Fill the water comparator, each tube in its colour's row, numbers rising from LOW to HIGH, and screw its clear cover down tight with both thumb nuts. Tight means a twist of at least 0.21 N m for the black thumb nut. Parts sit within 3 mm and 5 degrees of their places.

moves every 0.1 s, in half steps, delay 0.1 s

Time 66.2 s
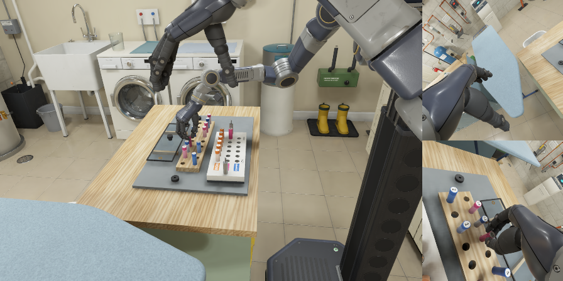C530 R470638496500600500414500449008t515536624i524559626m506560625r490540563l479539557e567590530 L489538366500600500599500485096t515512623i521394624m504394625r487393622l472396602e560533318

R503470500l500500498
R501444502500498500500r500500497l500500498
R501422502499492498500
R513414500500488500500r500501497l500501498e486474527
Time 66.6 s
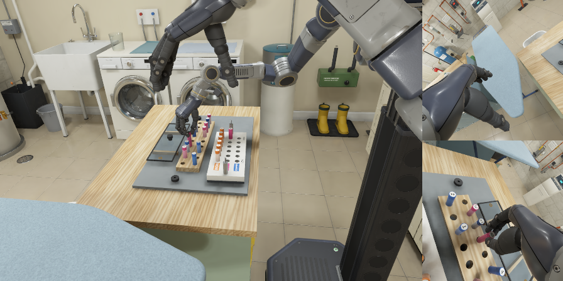C530 R470631496500600500414500449008t515536624i524558626m506560625r490540560l479539554e566589531 L489538366500600500599500485096t515512623i521394624m504394625r487393622l472396602e561533318

R533420499500488500500e502482527
R560444498499488498500
R584474496499488498500t502511496r499501499l500501499
R600494496500488500500
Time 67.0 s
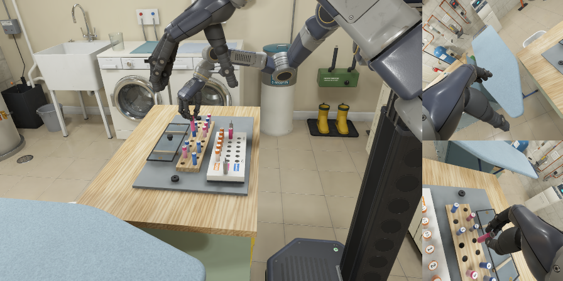C530 R477615496500600500419500441008t515536624i524558626m506560625r490541557l479540552e567586536 L489539366500600500599500485096t515512623i521394624m504394625r487393622l472396602e561533318

R604500495500488500500e580536484
R604506495499488498500r500501499l500501499e581534475
R601510495499488498500
R579526495500490497500
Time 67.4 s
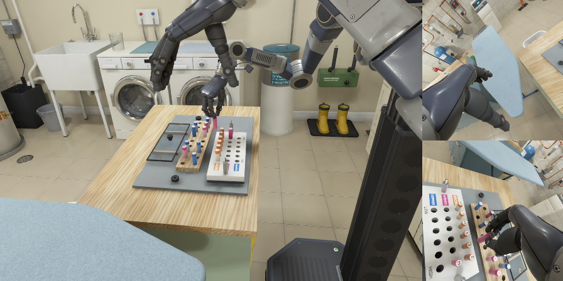C530 R499615495499600500424499434008t515536624i524558626m506559625r490542557l478541551e585595532 L490538366500600500599500485096t515512623i521394624m504394625r487393622l472396602e560533318

R544552497
R517562499
R506550501
R503532500500500500500
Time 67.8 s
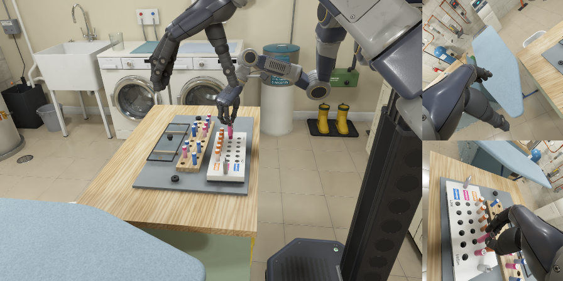C530 R510624494500600500427500431008t515536624i524558626m506559625r490542556l478542551e597601520 L490538366500600500599500485096t515512623i521394624m504394625r487393622l472396602e560533318

hold
hold
hold
hold
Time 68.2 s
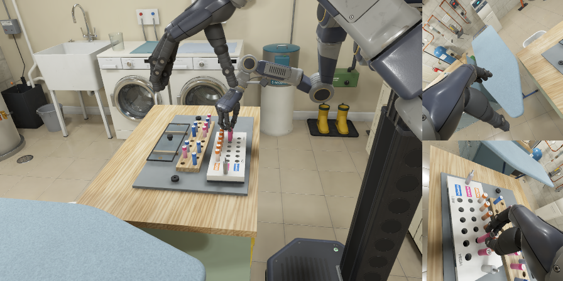C530 R510628494500600500427500431008t515536624i524558626m506559625r490542556l478542551e599602517 L489538366500600500599500485096t515512623i521394624m504394625r487393622l472396602e560533318

R502504499
R502506499
R503508500
R501510502
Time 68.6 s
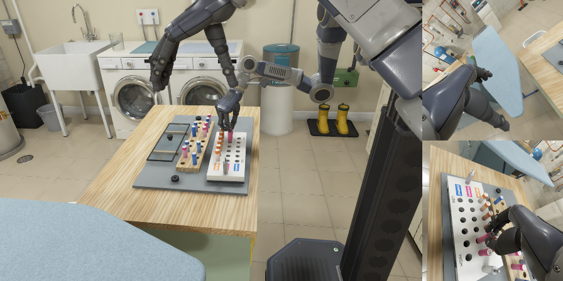C530 R510629493500600500427500431008t515536624i524558626m506559625r490542556l478542551e599602516 L489538366500600500599500485096t515512623i521394624m504394625r487393622l472396602e560533318

R503510503
R504510502
R504506502
Rt503511497i498493497m499495498r500501500
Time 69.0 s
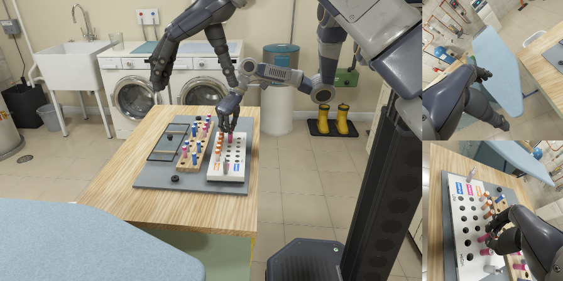C530 R510631494500600500427500431008t515536624i524558626m506559625r490542556l478542551e600603515 L489538366500600500599500485096t515512623i521394624m504394625r487393622l472396602e560533318

hold
hold
R501512502t501506498i499496499m500498499
R503524503t499500500i501500500m501500500r500499500
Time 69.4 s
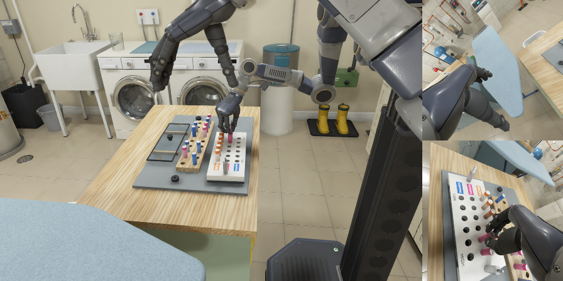C530 R510631494500600500427500431008t516536624i524558625m506559625r490543556l478542551e600603514 L489538366500600500599500485096t515512623i521394624m504394625r487393622l472396602e560533318

Rt500499500i500501500m501502500e505500496
R503500500t500498500i500503500m500503500
R503478500t500497500i500504500m500504500
R501458502t500495500i500506500m500505500r500499502l500499501
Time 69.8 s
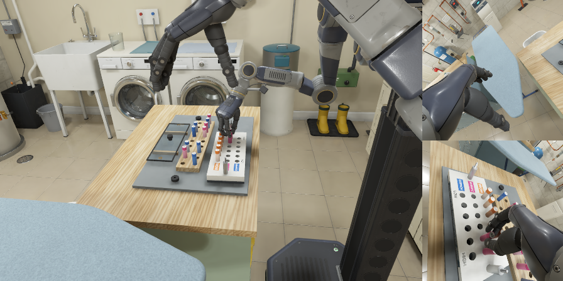C530 R510634494500600500427500431012t515534625i524560625m506561625r490542556l478542551e601603513 L489538366500600500599500485096t515512623i521394624m504394625r487393622l472396602e560533318

R498434510500504500500i500504500m500502500r500497503l501497503
R490424516500510500500i499502500r500499506l500499504
R470448540500512500500l500499503
R452478565498512501500r500499503l500501504
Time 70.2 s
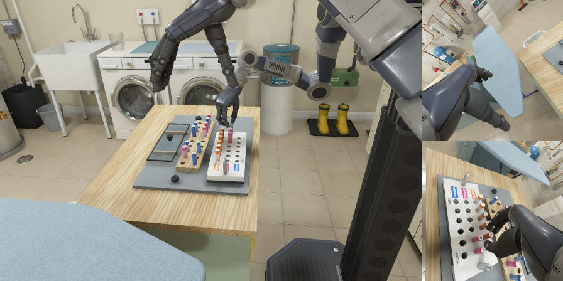C530 R509622496500600500425500434021t515529625i524565625m506565625r490540560l478540554e596600521 L489538366500600500599500485096t515512623i521394624m504394625r487393622l472396602e560533318

R444494577498512501500r500500502l501499504
R442498578500512500500r500500502l501499504
R441500576500512500500r500501503e461466547
R446504573500512503500m500500501r500500502e465468539
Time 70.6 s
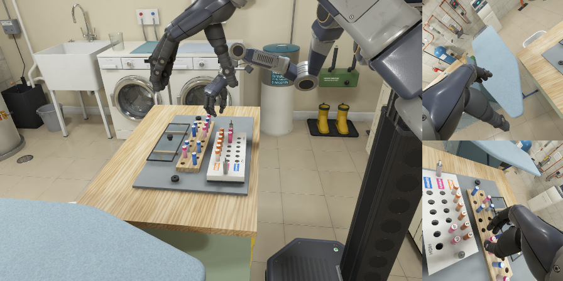C530 R497619511501600500419500441021t515529625i524565625m506565625r490540564l479539559e587594533 L489538366500600500599500485096t515512623i521394624m504394625r487393622l472396602e560533318

R460530556500512503500
R477560535501510502500
R490572516501506502500
R498566504
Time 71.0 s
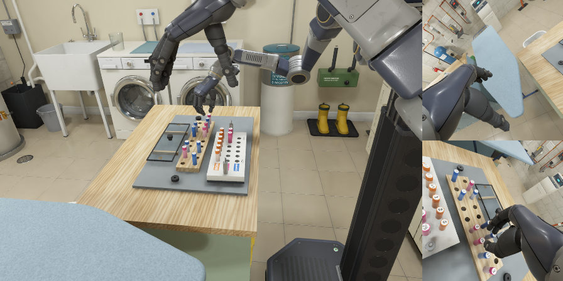C530 R487626523500600500415500448021t515529625i524565625m506565626r490540566l479539560e583591537 L489538366500600500599500485096t515512623i521394624m504394625r487393622l472396602e560533318

R503550500
R503532500
R503516500
R503504500
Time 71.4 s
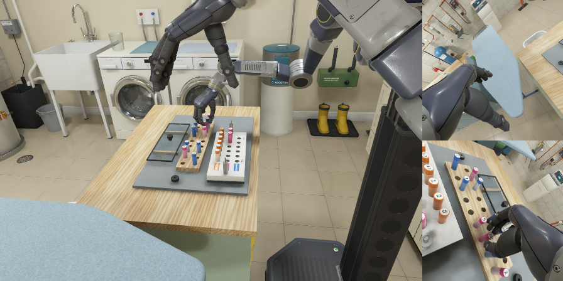C530 R486637524500600500414500449021t515529625i524565625m506565626r490540566l479539560e584593534 L489538366500600500599500485096t515512623i521394624m504394625r487393622l472396602e560533318

hold
hold
Rt500505500i500496500m500495500
Ri500495500m500494500
Rt500505500i500495500m500494500
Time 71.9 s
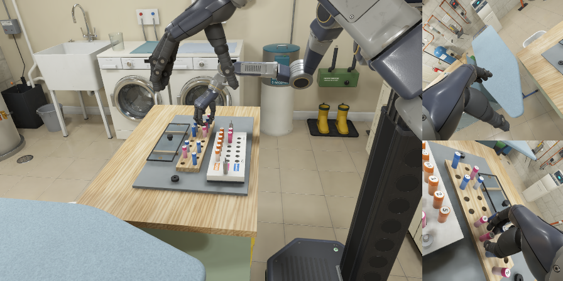C530 R486638524500600500414500449019t515530625i524564626m506563626r490540566l479539560e584593533 L489538366500600500599500485096t515512623i521394624m504394625r487393622l472396602e560533318

Rt500505500i500494500m500494500
Rt499500500i500495500m500499500
Ri500494500m500500499
Rt500507498i500498499m500496498
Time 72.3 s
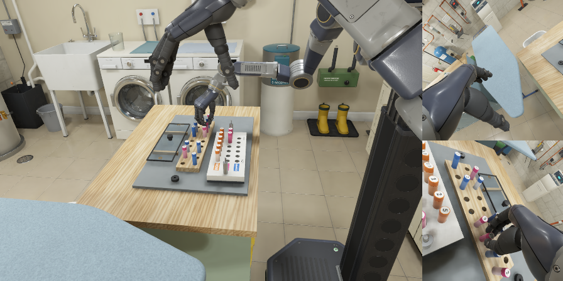C530 R486638524499600500414500449010t515533625i524558626m506558627r490540566l479539560e584593533 L489538366500600500599500485096t515512623i521394624m504394625r487393622l472396602e560533318

Rt501513496i499498498m500494497r500501498l500500498
R503496500m500494498r500500497l501500497
R503478500t502510497i499497499r500500497
R501456502i499496499r500500497l501501497
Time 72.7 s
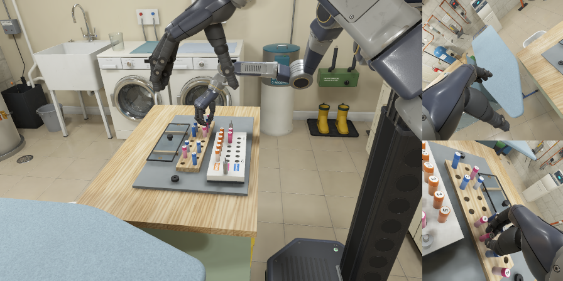C530 R486637524500600500414500449008t515535624i524558625m507558626r490540564l479539558e584594533 L489538366500600500599500485096t515512623i521394624m504394625r487393622l472396602e560533318

R501428502500496500500r500500497e487478529
R505410496499490498500e482470538
R515412477499488498500t500510497i499495498r500500497l500500498e486478527
R527426454500488500500t500511497m499493497l500500498e496490511
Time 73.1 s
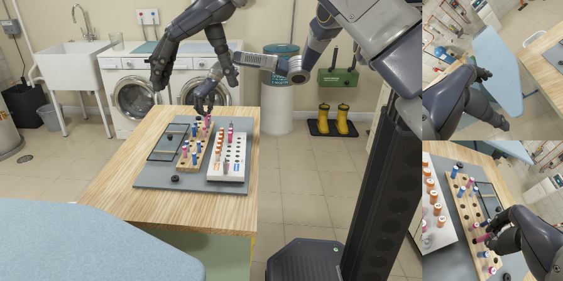C530 R487623523500600500416500446008t516535624i524558626m507558626r491540560l479540555e582590538 L489538366500600500599500485096t515512623i521394624m504394625r487393622l472396602e560533318

R542456432500488500500t500512497i499494498r500501497l500500498e511508494
R553484416500488500500t501513496l500501498e521522475
R556498408500488500500m500493497e523528465
R556502408499490498500r499501499e522526464
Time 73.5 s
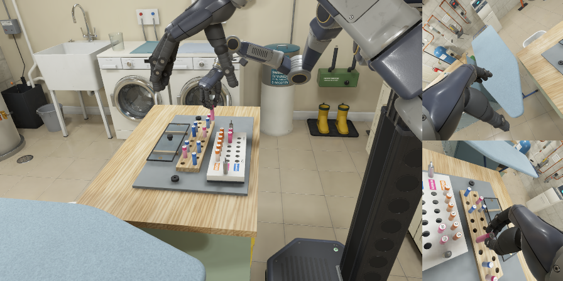C530 R495613509499600500421500438008t516535625i524558625m506558626r491541557l479540552e584591537 L489538366500600500599500485096t515512623i521394624m504394625r487393622l472396602e560533318

R555508409499490498500
R551518417500488500500r499501499l500501499
R535544445
R518564472
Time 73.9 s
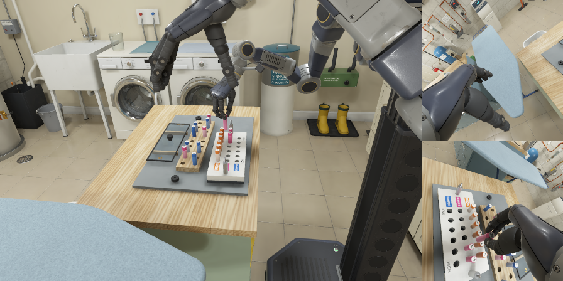C530 R506615490500600500427500432008t516535625i524558625m506558626r490542556l479541551e590598527 L489538366500600500599500485096t515512623i521394624m504394625r487393622l472396602e560533318

R510560490
R503542497
R501522502
hold
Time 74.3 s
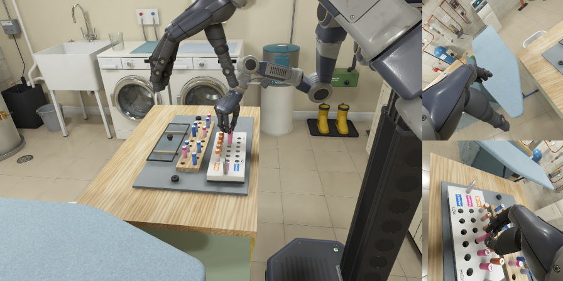C530 R509627486500600500427500431008t516535625i524558625m506558626r490542556l478542551e597602517 L489538366500600500599500485096t515512623i521394624m504394625r487393622l472396602e560533318

hold
hold
R501502504
R499504506
R498504504
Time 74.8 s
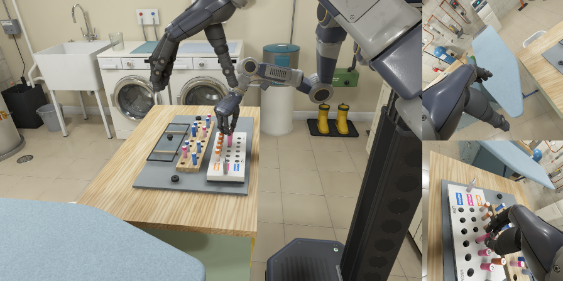C530 R508628486500600500427500431008t516535625i524558625m506558626r490542556l478542551e597602516 L489538366500600500599500485096t515512623i521394624m504394625r487393622l472396602e560533318

R500504503
R503506503e501498507
R504508502e503498503
R504510499e502500496
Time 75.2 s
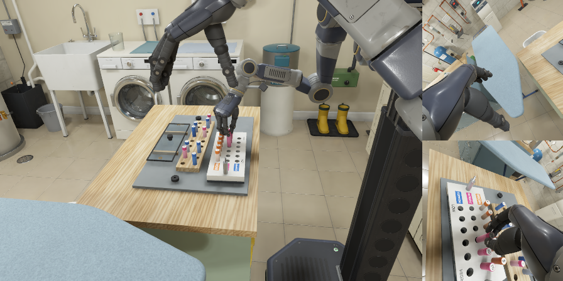C530 R508630486500600500427500431008t516535625i524558625m506558626r490542556l478542551e597602517 L489539366500600500599500485096t515512623i521394624m504394625r487393622l472396602e560533318

R504510499e502502493
Re502502496
hold
hold
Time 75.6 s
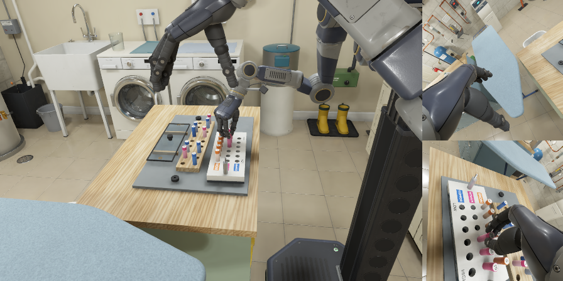C530 R508631486500600500427500431008t516535625i524558625m506558626r490542556l478542551e598602516 L489539366500600500599500485096t515512623i521394624m504394625r487393622l472396602e560533318

R503512500t500506498i499497499m500496498
R503524500t499500500i500499500m500499500
R503516500t500499500i500502500m500502500
R503500500t500498500i500503500m500503500
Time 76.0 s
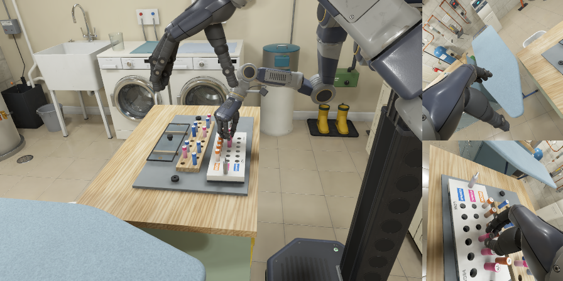C530 R508634486500600500427500432009t515534625i524558626m507558626r490542556l478542551e599603514 L489538366500600500599500485096t515512623i521394624m504394625r487393622l472396602e560533318

R503476503t500497500i500504500m500504500
R501454502t500495500i500506500m500506500r500499502l500499501
R492428499500504500500t500497500i500504500r500499506l501497503
R476414496500510500500r500499505l501498505
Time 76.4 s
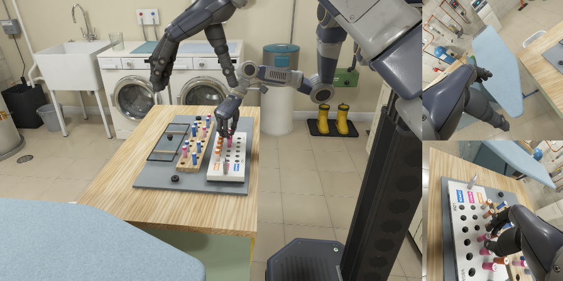C530 R508630486500600500427500431017t515530625i524563626m507563626r490542556l478542551e598602517 L489538366500600500599500485096t515512623i521394624m504394625r487393622l472396602e560533318

R446430487500512500500m500500499l500499503
R418458479499512498500r500500502l500500502
R403480476498512501500r500500502l500500502
R397494475498512501500r500500502e405456516
